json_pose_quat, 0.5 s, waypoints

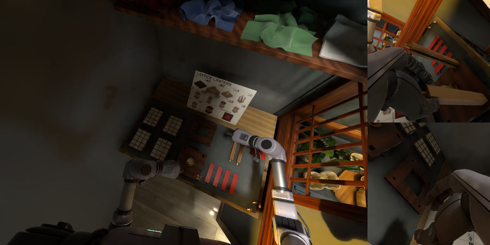R 452 -279 179, 33 -8 -94, 26 97 0, 43, tips 15 18 125, 23 76 125, 5 75 125, -11 40 66, -27 38 59. L 236 61 222, 36 -9 -93, 25 97 1, 16, tips 14 -31 124, 22 -63 125, 5 -63 125, -12 -43 56, -28 -40 51. Base. Camera 216 7 949, 36 5 -93, 13 -99 0
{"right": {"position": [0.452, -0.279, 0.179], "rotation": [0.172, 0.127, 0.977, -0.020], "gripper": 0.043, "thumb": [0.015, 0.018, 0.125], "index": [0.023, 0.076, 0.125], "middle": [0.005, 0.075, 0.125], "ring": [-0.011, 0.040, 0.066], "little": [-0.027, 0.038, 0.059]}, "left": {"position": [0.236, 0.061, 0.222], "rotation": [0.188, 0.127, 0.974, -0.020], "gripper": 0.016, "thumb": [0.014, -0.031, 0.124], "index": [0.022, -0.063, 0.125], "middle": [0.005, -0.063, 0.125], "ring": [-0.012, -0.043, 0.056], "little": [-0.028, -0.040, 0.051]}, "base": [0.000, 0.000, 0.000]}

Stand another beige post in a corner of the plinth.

{"right": {"position": [0.441, -0.328, 0.073], "rotation": [0.172, 0.137, 0.975, -0.022], "gripper": 0.042, "ring": [-0.011, 0.040, 0.065]}, "left": {"position": [0.234, 0.061, 0.229], "rotation": [0.187, 0.127, 0.974, -0.020], "gripper": 0.021, "thumb": [0.014, -0.028, 0.124], "index": [0.022, -0.066, 0.125], "middle": [0.005, -0.066, 0.125], "ring": [-0.012, -0.042, 0.056], "little": [-0.027, -0.040, 0.051]}}
